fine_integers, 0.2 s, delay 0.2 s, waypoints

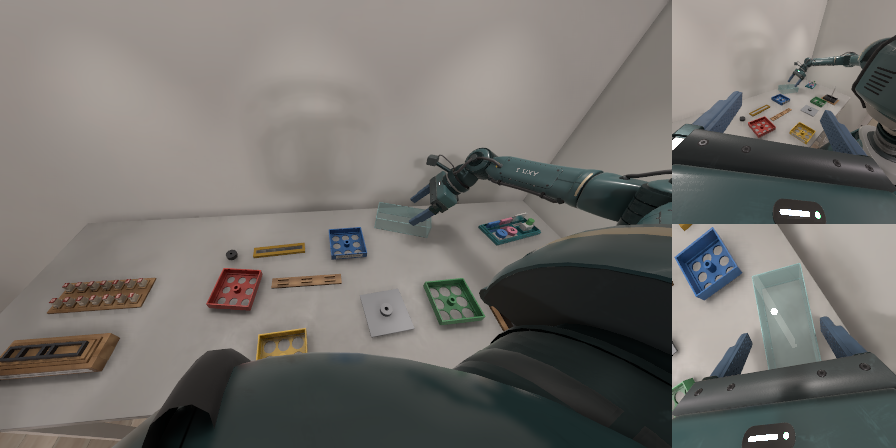R 477 -471 73, 37 43 -82, 76 -65 0, 96. L 318 331 331, 32 -95 -7, -95 -32 -7, 110. Base. Head -25 45. Camera 103 -34 534, 64 -30 -71, -42 -91 0
47714,-47052,7342,-25243,-11664,-7850,9567,31759,33073,33110,14811,-11387,14484,11000,0,0,0,-4368,7839

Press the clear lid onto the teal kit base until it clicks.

48107,-46848,6415,-25301,-11577,-7869,9567,31729,33062,33031,14811,-11387,14484,11000,-5,-33,-2,-4363,7839
